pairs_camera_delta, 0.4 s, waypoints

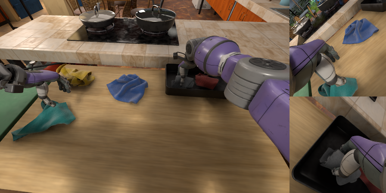R 196 -77 693, -2 88 48, 6 -48 87, 24, tips 15 28 124, 21 67 125, 4 66 125, -13 63 121. L -313 0 470, 0 66 75, -29 72 -63, 56, tips 15 -11 124, 21 -82 125, 3 -83 125, -12 -83 121. Base. Head 0 49. Camera 1305, 0 -66 -75

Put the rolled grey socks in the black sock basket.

R: position x=+1 y=-3 z=+1 rotation rx=+2.5 ry=+0.0 rz=+0.0 grip=+11 thumb thumb_x=+0 thumb_y=-8 thumb_z=+2 index index_x=+0 index_y=+8 index_z=+1 middle middle_x=+0 middle_y=+8 middle_z=+1 ring ring_x=+0 ring_y=+8 ring_z=+2 | L: position x=+0 y=+0 z=+0 grip=-1 thumb thumb_x=+0 thumb_y=+0 thumb_z=+0 index index_x=+0 index_y=+0 index_z=+0 middle middle_x=+0 middle_y=+0 middle_z=+0 ring ring_x=+0 ring_y=+0 ring_z=+0 | base forward=+0 left=+0 turn_left=+0.0
